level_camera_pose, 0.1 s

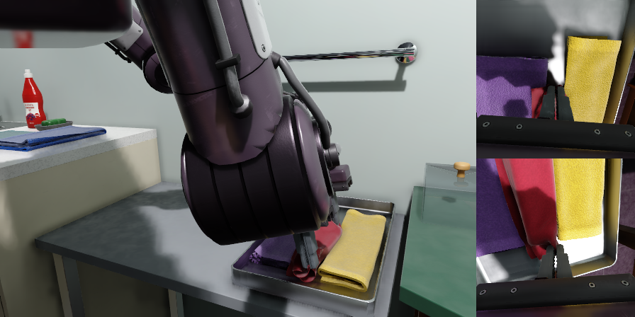R 114 338 569, 20 98 -9, 83 -22 -51, 3. L 207 347 765, 22 97 -6, 85 -22 -49, 3. Base. Camera 1104, -1 25 97, 100 4 0
R529584392520598491583478449003 L552587441522597494585478451003 B500500500

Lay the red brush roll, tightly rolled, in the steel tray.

R529583392520598491583478449001 L552586441522597494585478452001
